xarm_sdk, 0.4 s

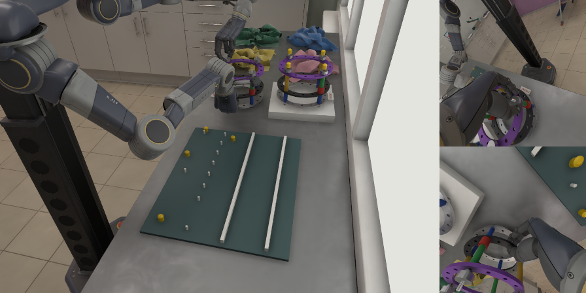R 496 209 52, 12 94 -31, -4 -31 -95, 0, tips 15 39 123, 23 54 125, 6 53 126, -10 43 56, -22 42 51. L 459 358 141, 1 -1 -100, 70 71 0, 23, tips 18 -26 124, 24 -62 125, 6 -66 125, -10 -42 58, -22 -41 53. Base. Camera 548 -822 641, -9 78 -62, 100 8 -4
right.set_servo_cartesian([496.2, 209.3, 52.4, -107.9, -0.1, -7.2])
right.set_gripper_position(0)
right.move_thumb(14.7, 39.4, 123.2)
right.move_index(22.9, 53.7, 125.0)
right.move_middle(6.0, 52.6, 125.8)
right.move_ring(-10.0, 43.5, 55.6)
right.move_little(-22.0, 41.7, 50.6)
left.set_servo_cartesian([458.7, 358.4, 140.8, 180.0, 0.5, 135.3])
left.set_gripper_position(204)
left.move_thumb(17.6, -25.8, 124.5)
left.move_index(23.8, -61.8, 124.9)
left.move_middle(6.0, -65.9, 124.9)
left.move_ring(-10.3, -42.2, 58.3)
left.move_little(-21.9, -41.3, 53.1)
base.move(0.0, 0.0, 0.0)

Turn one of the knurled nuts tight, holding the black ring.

right.set_servo_cartesian([495.3, 210.9, 52.3, -108.1, 0.0, -7.0])
right.move_thumb(15.9, 64.4, 112.1)
right.move_index(21.7, 44.6, 121.0)
right.move_middle(4.0, 28.1, 107.3)
right.move_ring(-10.3, 42.9, 55.8)
right.move_little(-21.7, 41.6, 50.5)
left.set_servo_cartesian([458.0, 358.9, 148.1, 180.1, 0.0, 165.6])
left.set_gripper_position(306)
left.move_thumb(16.1, -20.8, 124.5)
left.move_index(23.8, -70.8, 125.0)
left.move_middle(6.0, -71.2, 124.9)
left.move_ring(-10.2, -41.0, 63.3)
left.move_little(-20.9, -39.3, 58.3)
